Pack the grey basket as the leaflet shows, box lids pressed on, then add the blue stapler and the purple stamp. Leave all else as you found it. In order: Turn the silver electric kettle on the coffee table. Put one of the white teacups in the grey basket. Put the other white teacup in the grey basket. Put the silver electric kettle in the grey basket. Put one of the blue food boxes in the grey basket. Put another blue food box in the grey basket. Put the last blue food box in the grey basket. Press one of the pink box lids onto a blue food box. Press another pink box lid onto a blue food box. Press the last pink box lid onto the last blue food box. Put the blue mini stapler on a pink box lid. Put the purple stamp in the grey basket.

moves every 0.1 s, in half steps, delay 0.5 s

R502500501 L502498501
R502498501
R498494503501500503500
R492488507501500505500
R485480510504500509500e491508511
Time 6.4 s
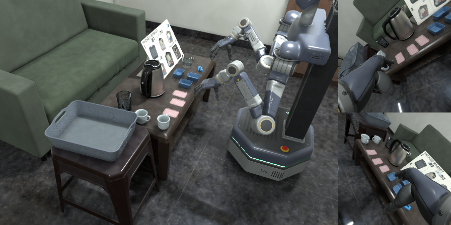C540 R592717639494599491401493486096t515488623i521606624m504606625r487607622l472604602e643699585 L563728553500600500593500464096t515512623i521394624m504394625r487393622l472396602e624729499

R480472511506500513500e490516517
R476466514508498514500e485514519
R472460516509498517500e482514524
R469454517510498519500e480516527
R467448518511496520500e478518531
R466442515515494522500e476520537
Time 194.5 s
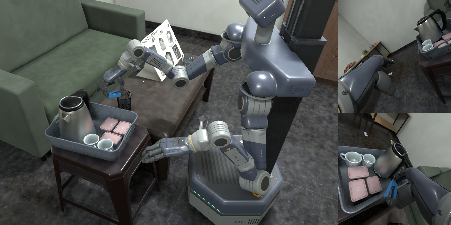C540 R443705515497600499408497460048t516514625i524577625m506576625r490542558l478541552e523700556 L502698416459591499591541501096t515512623i521394624m504394625r487393622l472396602e593724414

hold
hold
hold
hold
hold
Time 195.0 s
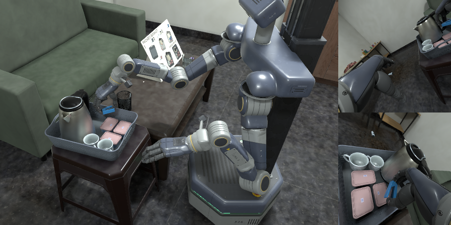C540 R438716507500600500410500456048t515514625i524577625m506576625r490542558l478541552e522700551 L502698416459591500591541501096t515512623i521394624m504394625r487393622l472396602e593724414

R502498504
hold
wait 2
R498524499
R498550496
R499562497500502500500
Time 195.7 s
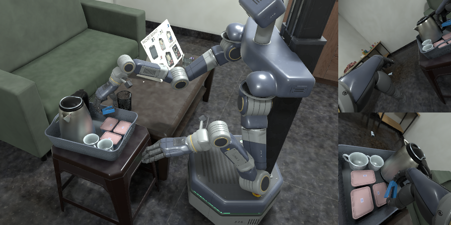C540 R438716507499600500410499457048t515514625i524577625m506576625r490542558l478541552e523700552 L502698416459591500591541501096t515512623i521394624m504394625r487393622l472396602e593724414

R501562498
R502550501
R502534501
R502516501
hold
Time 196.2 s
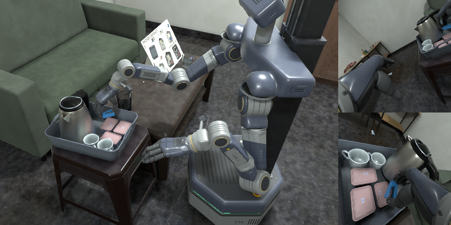C540 R438725507500600500410500457048t515514625i524577625m506576625r490542558l478541552e525703551 L502698416459591500591541501096t515512623i521394624m504394625r487393622l472396602e593724414

hold
hold
hold
Rt500504499i500499500m500498499
Rt501500500i500499500m500499500
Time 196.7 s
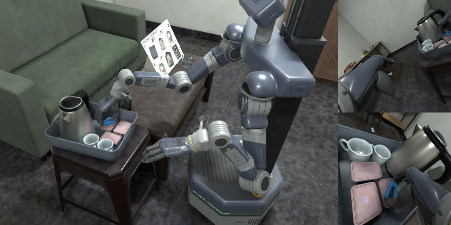C540 R438734507500600500410500457048t515514625i524577625m506576625r490542558l478541552e527706552 L502698416459591500591541501096t515512623i521394624m504394625r487393622l472396602e593724414

Rt500498500i500502500m500502500
Rt500497500i500503500m500503500
Rt500497500i500505500m500504500
Rt500497500i500505500m500506500r500500502l500500502
Rt500499500m500505500r500500503
Rr500500504l500499505
Rr500500504l500499503
Rt499500500r500500502l500500503
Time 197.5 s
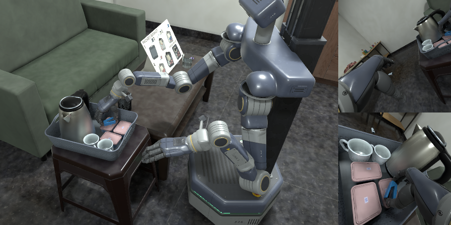C540 R438734507500600500410499457053t516511625i524579625m506578625r490542558l478541552e527706552 L502698416459591500591541501096t515512623i521394624m504394625r487393622l472396602e593724414

Rr500500502l500500502
Rr500500502
hold
R502486501r500499501l501500501
R502464501r500499501
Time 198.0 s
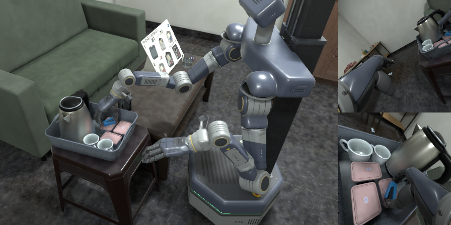C540 R438734507500600500410499457059t515510625i524583625m507583625r490542563l478540557e527706552 L502698416459591500591541501096t515512623i521394624m504394625r487393622l472396602e593724414

R503438502499500502500
R509418505498500503500r500499501l500499501e483478509
R525412510496500511500
R549420519494500522500
R568434526491500527500l501500500
R580446530490500529500
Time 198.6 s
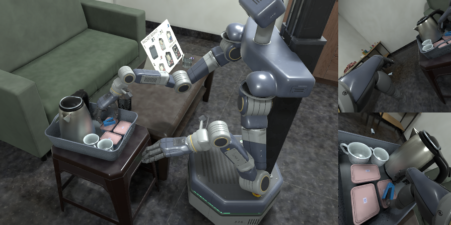C540 R438726507499600500410499457059t515509625i524583625m507583625r490541565l479540559e526704551 L502698416459591500591541501096t515512623i521394624m504394625r487393622l472396602e593724414

R575460527491500523500
R558470520494500515500
R536482514498500508500
hold
R503498502
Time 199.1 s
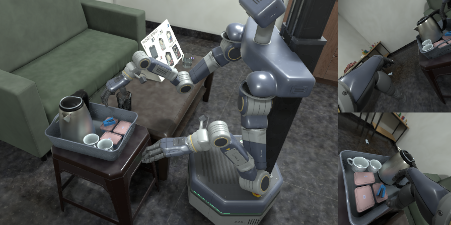C540 R451706512478597493412477458059t515509625i524583625m507583625r490540566l479539559e533713558 L502698416459591500591541501096t515512623i521394624m504394625r487393622l472396602e593724415

hold
hold
hold
R502500501
hold
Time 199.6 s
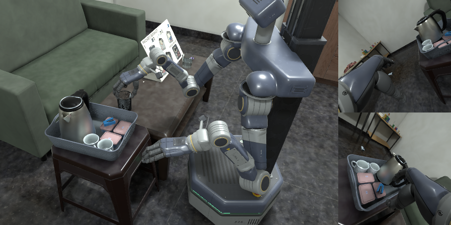C540 R459701514471595490414470459059t515509625i524583625m507583625r490540566l479539559e539718560 L502698416460591500591541501096t515512623i521394624m504394625r487393622l472396602e593724414

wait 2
B498496500
B494484501
B489470501
R503498506 B485461501
B485462501
B489471501
B495487501
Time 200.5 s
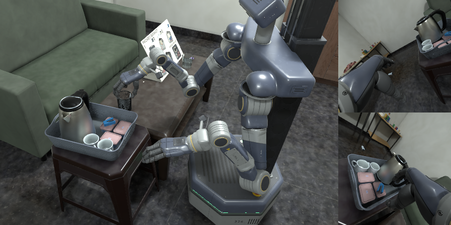C540 R460701516471595491414470459059t515509625i524583625m507583625r490540566l479539559e540718562 L503699418460592500591540501096t515512623i521394624m504394625r487393622l472396602e594724417

hold
hold
hold
hold
hold
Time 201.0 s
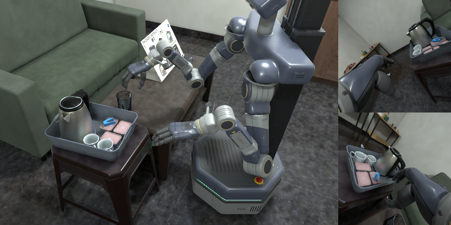C540 R467701534471595490414469459059t515509625i524583625m507583625r490540566l479539559e546718579 L510698436459591499591541501096t515512623i521394624m504394625r487393622l472396602e600724434

hold
hold
R507482516t500503500i500496500m500497500
R517464535t500510500i500495500m500495500
R524464562501504503500i500495500
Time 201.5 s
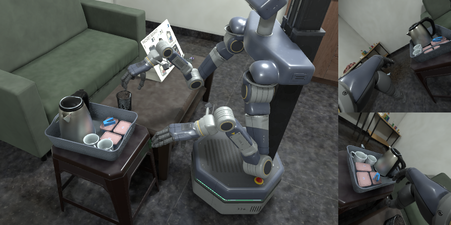C540 R466701532471595490414470459059t515509625i524583625m507583625r490540566l479539559e545718578 L510698435459591499591541501096t515512623i521394624m504394625r487393622l472396602e600724433

R530476584501506503500t500504500i500495500m500495500
R531486599503510502500t500503500i500495500m500495500
R529492602503512502500t500502499i500499500m500499500
R526498603503514502500t501507499i500498500m500498500r500500497l500500498
R523500601505514503500t500501500r500500501l500500501
R520504602505514503500t500504500i500496500m500496500r500500499l500500499
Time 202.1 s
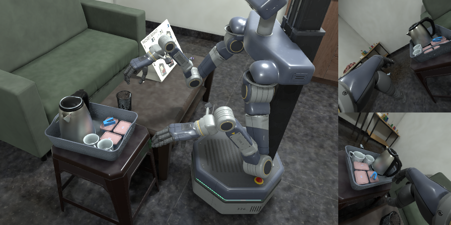C540 R470695542470595491414469460046t515518625i524579625m507579625r490540566l479539559e546718582 L510698435459591499591541501096t515512623i521394624m504394625r487393622l472396602e600724433

R519506603504516505500t500497500i500499500m500499500r500500502l500500501
R517508602504514505500t500498500
R516508604505514503500
R516510604505516503500i500501500
R517512602505516503500
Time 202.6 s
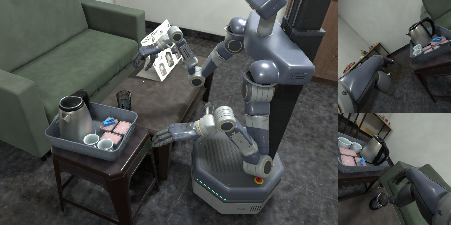C540 R477694571466594498410467470038t515521624i524575625m506575625r490540565l479539559e553722590 L510698435459591499591541501096t515512623i521394624m504394625r487393622l472396602e600724433

R518514601505514503500
R521514600506514501500
R524514599505516499500
R526516598505516499500
R529518598505516499500
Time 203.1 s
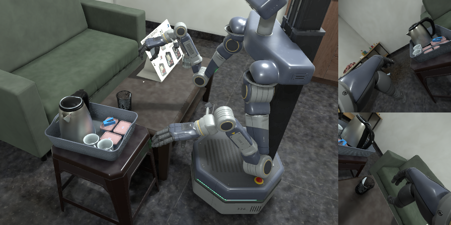C540 R481697600463593508408465482040t515520624i524574625m506574625r490540566l478539559e561725595 L510698435459591499591541501096t515512623i521394624m504394625r487393622l472396602e600724433

R535520596506516497500
R538520594506516497500
R542520591506516497500
R548522590505516499500
R551524587505516499500
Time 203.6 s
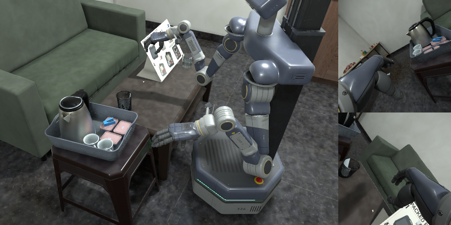C540 R487701629465592517406465493040t515520624i524574625m506574625r490540566l478539559e565725599 L510698435459591499591541501096t515512623i521394624m504394625r487393622l472396602e600724433

R555526585505516499500
R558526580506516497500
R559526578505516496500
R562528577503516495500
R564528576502516492500
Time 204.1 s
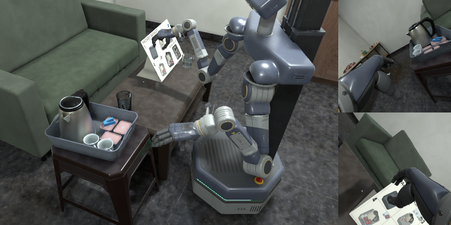C540 R499708655471592527406468506040t515520624i524574625m506574625r490540566l478539559e569725603 L510698435459591499591541501096t515512623i521394624m504394625r487393622l472396602e600724433

R565530575502516492500
R565532572501516491500
R564536569500516488500
R565538572499516486500
R563540571499518486500
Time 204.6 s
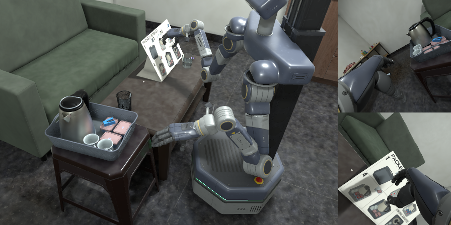C540 R516716678479592534406471519040t515520624i524574625m506574625r490540566l478539559e573725606 L510698435459591499591541501096t515512623i521394624m504394625r487393622l472396602e600724433

R561542570497518485500
R558546568497516485500
R553552568497516485500e514484531
R549560567497516485500
R543568562498512487500
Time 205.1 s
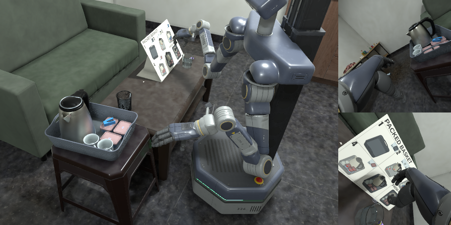C540 R534726699495593536408482534040t515520624i524574625m506574625r490540566l478539559e576723613 L510698435459591499591541501096t515512623i521394624m504394625r487393622l472396602e600724433

R535572552501508491500
R524566535500506496500
R512552519
R505528507
R502508501
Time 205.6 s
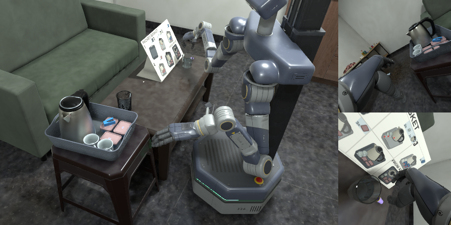C540 R550741718514594532412497548040t515520624i524574625m506574625r490540566l478539559e578717621 L510698435459591499591541501096t515512623i521394624m504394625r487393622l472396602e600724433

hold
hold
hold
hold
R501496498
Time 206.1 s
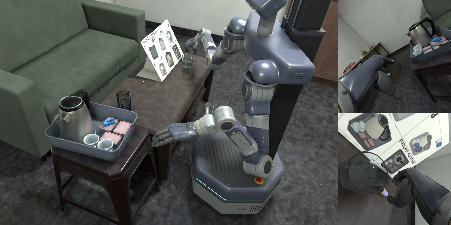C540 R555755725518594531414500551040t515520624i524574625m506574625r490540566l478539559e579716623 L510698435459591499591541501096t515512623i521394624m504394625r487393622l472396602e600724433

hold
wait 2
R504516505
R507534511500502500500
R510542515
R510544515
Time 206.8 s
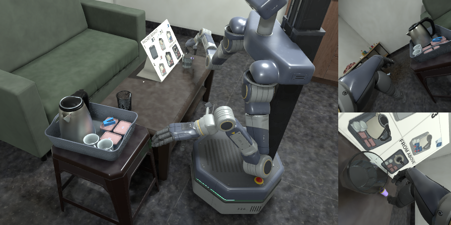C540 R555755725518593531414500551040t515520624i524574625m506574625r490540566l478539559e579716623 L510698435459591499591541501096t515512623i521394624m504394625r487393622l472396602e600724433

R507538511
R505524507
R505512503
R503502499
hold
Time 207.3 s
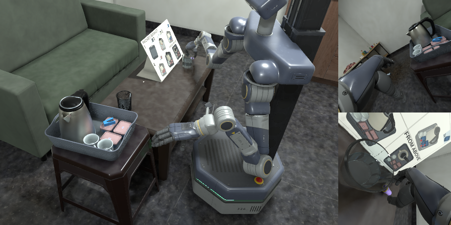C540 R557764728518594530414500552040t515520624i524574625m506574625r490540566l478539559e580715625 L510698435459591499591541501096t515512623i521394624m504394625r487393622l472396602e600724433

hold
Rt500504500i500496500m500496500
Rt500512500i500488500m500488500
hold
Rt500511500i500488500m500488500
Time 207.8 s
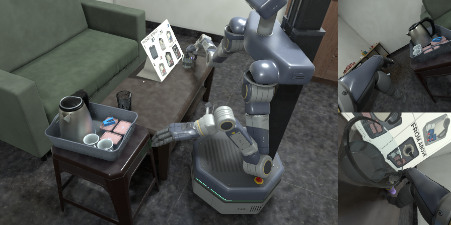C540 R557768729518593531414500552040t515520624i524574625m506574625r490540566l478539559e581714626 L510698435460591499591541501096t515512623i521394624m504394625r487393622l472396602e600724433

Rt500508500i500495500m500495500
Rt500497500i500500499m500495500
Rt501502499i499497499m500500499r500500499
Rt501504498i499495499m500499499r500500497l501500498
Rt501506498i499496499
Rt501506499i499495499m500499500r500500497l501500497
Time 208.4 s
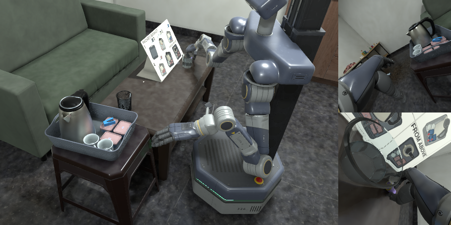C540 R557768729518593531414500552016t515531625i524563626m507560625r490540566l478539559e581714626 L510698435459591499591541501096t515512623i521394624m504394625r487393622l472396602e600724433

Rr500500497
Rl500500498
Rr500501497l500501498
R502496501
R502480501
